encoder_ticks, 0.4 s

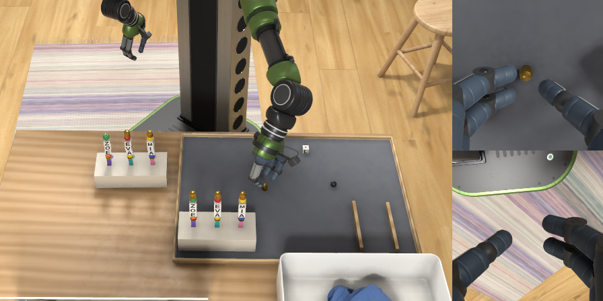R joints -20 -12 37 14 -63 10, 73 -198 641, 0 -1 -100, 100 0 0, 27, tips 0 -23 145, 12 22 147, -12 22 147. L joints 55 20 54 40 -59 104, 425 615 873, -1 0 -100, 100 -7 -1, 20, tips 0 19 145, 12 -18 147, -12 -18 147. Torso joints 819. Base. Camera 1330 1181 2102, -54 -42 -73, -63 78 2
1816,1912,2464,2208,1327,2156,27,0,-23,145,12,22,147,-12,22,147,2678,2278,2663,2504,1382,3230,20,0,19,145,12,-18,147,-12,-18,147,819,0,0,2048

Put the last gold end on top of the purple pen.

1817,1912,2464,2208,1327,2156,27,0,-23,146,12,21,147,-12,21,147,2677,2310,2556,2537,1438,3171,19,0,19,145,12,-18,146,-12,-18,147,819,0,0,2048
